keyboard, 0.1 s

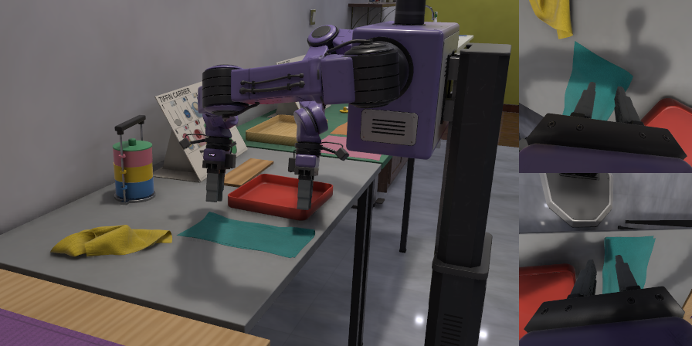R 118 504 1340, -6 96 -27, -21 -28 -94, 36. L -111 505 1390, -7 96 -27, 21 28 94, 36. Base. Camera 577, 0 30 95, 100 -1 0

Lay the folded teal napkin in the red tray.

R> a3 r3 w4 i1 q4 z4 L> d1 r2 s10 i1 q3 z4
